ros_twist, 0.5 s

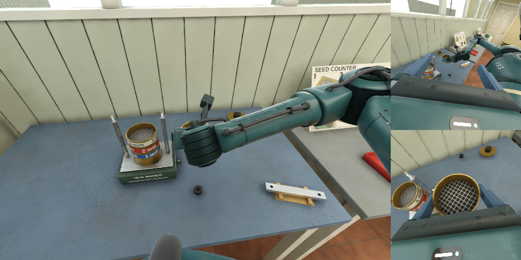R 488 -67 211, 80 -8 -59, -11 -99 -1, 99. L 239 271 491, 50 -85 -16, -86 -50 -3, 110. Base. Head -8 40. Camera 113 -12 545, 76 -11 -64, -14 -99 0

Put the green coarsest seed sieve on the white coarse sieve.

right_twist: {linear: {x: 0.003, y: 0.235, z: 0.027}, angular: {x: -0.01, y: 0.01, z: 0.16}}
right_gripper: {position: 0.085}
left_twist: {linear: {x: 0.000, y: 0.000, z: 0.000}, angular: {x: 0.00, y: 0.00, z: 0.00}}
left_gripper: {position: 0.110}
cmd_vel: {linear: {x: 0.000, y: 0.000}, angular: {z: 0.000}}
head: {pan: 0.00, tilt: 0.00}
